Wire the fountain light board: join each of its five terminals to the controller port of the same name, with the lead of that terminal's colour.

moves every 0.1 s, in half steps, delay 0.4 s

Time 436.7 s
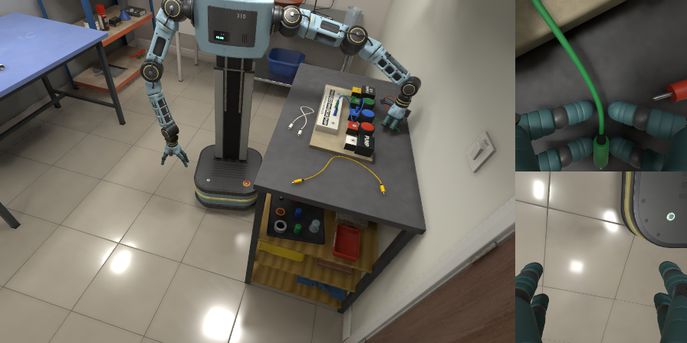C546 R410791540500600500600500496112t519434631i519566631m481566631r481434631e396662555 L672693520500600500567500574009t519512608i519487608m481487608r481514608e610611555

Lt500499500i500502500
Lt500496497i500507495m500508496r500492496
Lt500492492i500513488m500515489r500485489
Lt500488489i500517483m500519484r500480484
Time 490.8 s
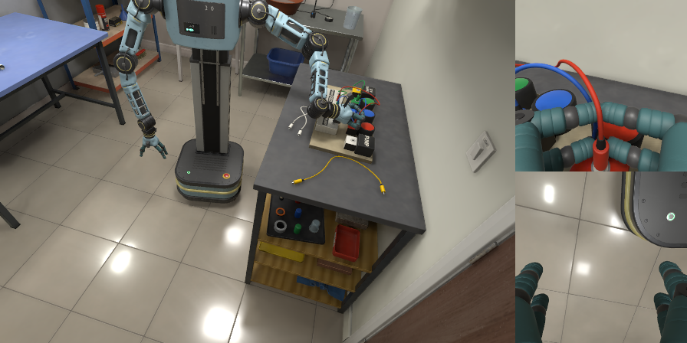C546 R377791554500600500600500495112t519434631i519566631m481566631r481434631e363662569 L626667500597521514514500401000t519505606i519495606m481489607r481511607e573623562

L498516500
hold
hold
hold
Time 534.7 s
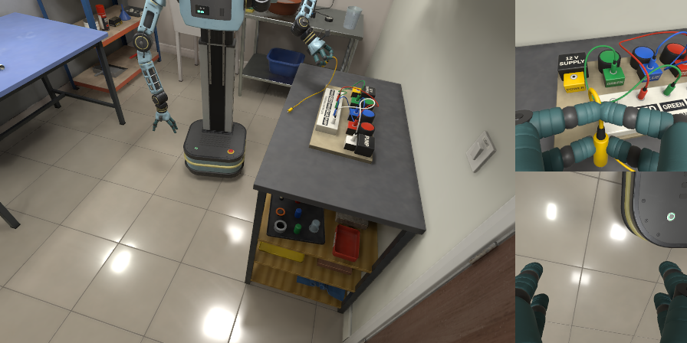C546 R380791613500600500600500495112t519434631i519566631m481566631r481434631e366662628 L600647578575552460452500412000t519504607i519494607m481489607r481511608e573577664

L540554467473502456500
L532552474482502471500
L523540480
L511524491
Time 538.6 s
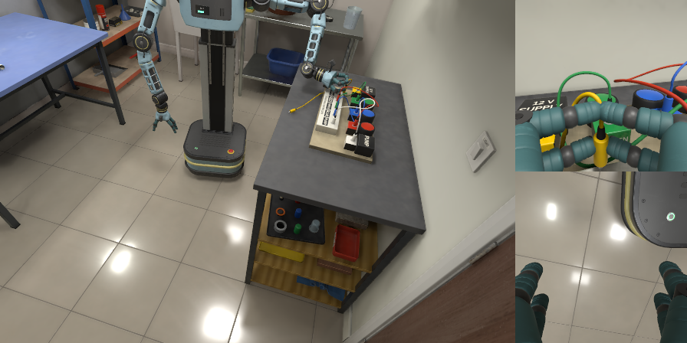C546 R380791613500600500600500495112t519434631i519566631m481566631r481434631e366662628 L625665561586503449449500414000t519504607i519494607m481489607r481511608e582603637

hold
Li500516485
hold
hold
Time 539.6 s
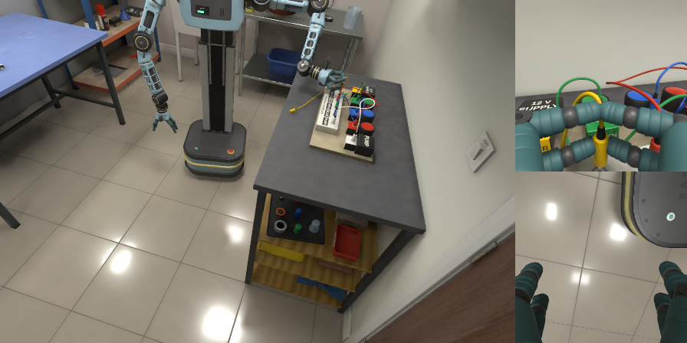C546 R380791613500600500600500495112t519434631i519566631m481566631r481434631e366662628 L619662560586503449449500414000t519504607i519494607m481489607r481511608e582603637

hold
L498504502
L498502502
hold
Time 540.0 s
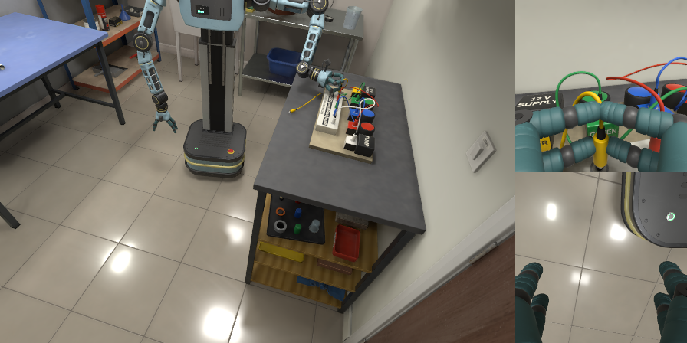C546 R380791613500600500600500495112t519434631i519566631m481566631r481434631e366662628 L619664560586503449449500414000t519504607i519494607m481489607r481511608e582604636

hold
L498508502
L498516502
L498522502
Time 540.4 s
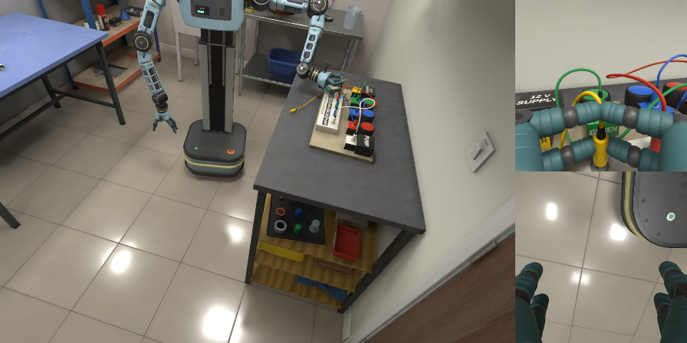C546 R380791613500600500600500495112t519434631i519566631m481566631r481434631e366662628 L619666560586503449449500414000t519504607i519494607m481489607r481511608e582605636

L498524502
hold
L498516502500500500500
hold
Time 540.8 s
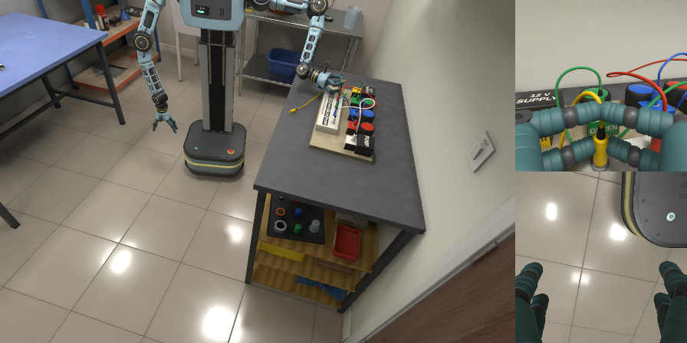C546 R380791613500600500600500495112t519434631i519566631m481566631r481434631e366662628 L619667560586503449449500414000t519504607i519494607m481489608r481511608e582606635

Lm500518484
hold
hold
L498506502500500500500t500492493i500514487m500516486r500484486
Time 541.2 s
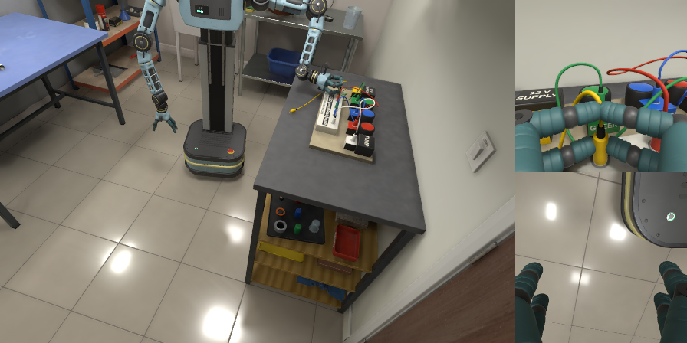C546 R380791613500600500600500496112t519434631i519566631m481566631r481434631e366662628 L619668560586502449449500414000t519504607i519494607m481488608r481511608e581607634

L498500502t500501498i500504495m500508494r500493494
L498498502t500511502i500491501m500496500r500504500
L496500502t500514502i500486502m500492501r500508501
L486498507498500498500t500515503i500485502m500491501r500509501
L477496514t500509501i500490501
L462492525t500503500i500497500m500497500r500503500
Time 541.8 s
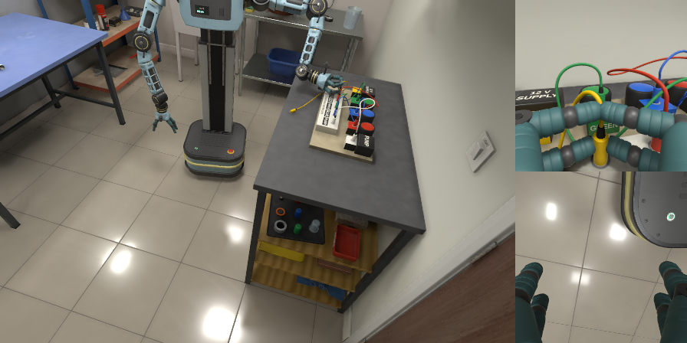C546 R380791613500600500600500495112t519434631i519566631m481566631r481434631e366662628 L619668560586503450450500414000t519506607i519494607m481488608r481512608e581607634

L452492531500500500500
L444490534502500504500t500499500i500501500m500501500r500499500
L444486534507500510500t500499500
L448478528512496521500
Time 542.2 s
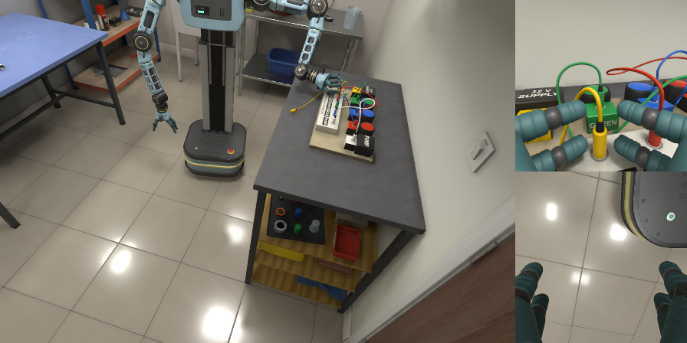C546 R380791613500600500600500495112t519434631i519566631m481566631r481434631e366662628 L617668561586502450450500414025t519521609i519479609m481480609r481520609e582606635

L453470521516494531500
L461460509521490537500e499454548
L468452496523484540500e497462542
L472438474521470549500e497486518
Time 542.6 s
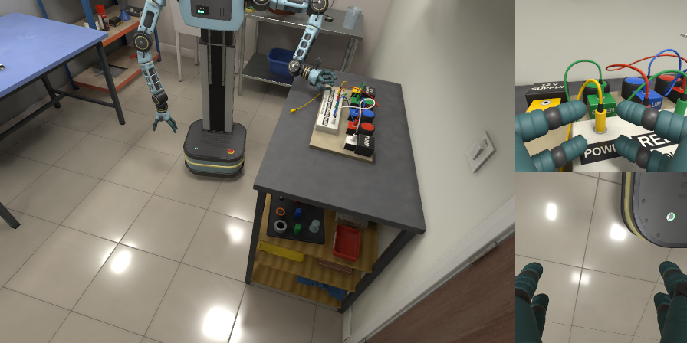C546 R380791613500600500600500495112t519434631i519566631m481566631r481434631e366662628 L608666566586506449449500414024t519520609i519480609m481480609r481520609e582604637

L469432452520458557500
L450446441512456561500
L430468441502458564500
L418486444494460563500
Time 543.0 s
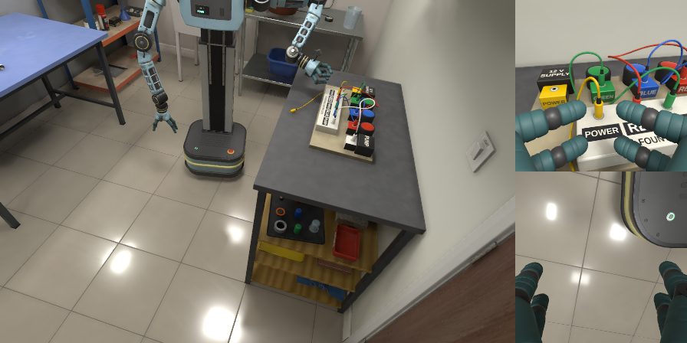C546 R380791613500600500600500496112t519434631i519566631m481566631r481434631e366662628 L602660568586530458456500410023t519520609i519480609m481480609r481520609e582597643

L416492448492458561500
L416496448490458559500
L416502450490456559500
L420512449490456557500
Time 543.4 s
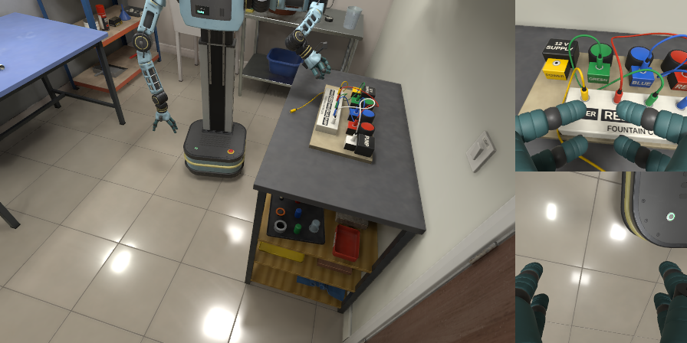C546 R380791613500600500600500495112t519434631i519566631m481566631r481434631e366662628 L594653559578560481480494402023t519520609i519480609m481480609r481520609e582600638

L424524451490454557500e480518437
L433544457490454555500
L441558464490452555500
L456576473492452555500
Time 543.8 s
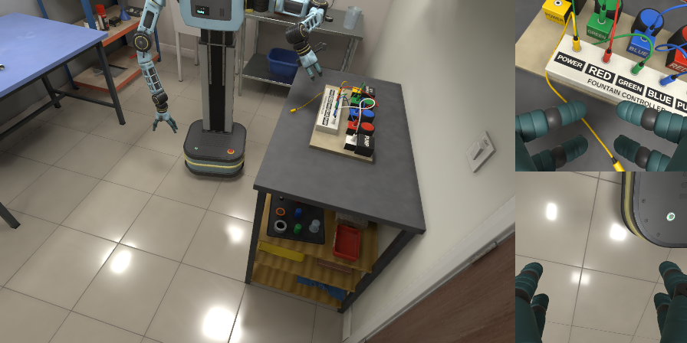C546 R380791613500600500600500495112t519434631i519566631m481566631r481434631e366662628 L579653550556583494509487401023t519520609i519480609m481480609r481520609e580606625

L469584480494452553500
L479588485493458545500
L485586491494468534500
L490570495495480520500
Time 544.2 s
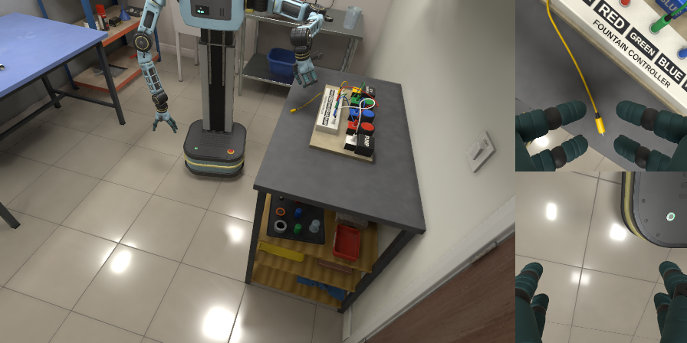C546 R380791613500600500600500496112t519434631i519566631m481566631r481434631e366662628 L568661542528596500539489408023t519520609i519480609m481480609r481520609e577609616

L492552499
L496528500
L496512502
hold
